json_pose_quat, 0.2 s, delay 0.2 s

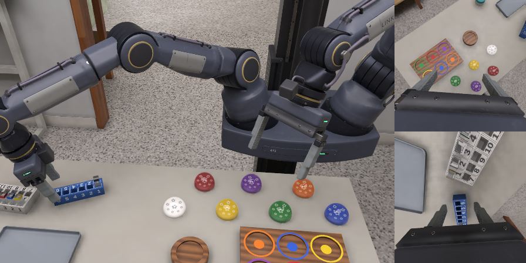R 424 -625 49, -11 24 -96, -91 -41 0, 65. L 436 -119 191, 31 -29 -91, -68 -74 0, 110. Camera 958 -229 647, -79 -8 -61, -9 100 0
{"right": {"position": [0.424, -0.625, 0.049], "rotation": [0.070, -0.833, 0.538, 0.112], "gripper": 0.065}, "left": {"position": [0.436, -0.119, 0.191], "rotation": [0.079, 0.909, -0.355, 0.202], "gripper": 0.110}}

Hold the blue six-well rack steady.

{"right": {"position": [0.423, -0.621, 0.022]}}
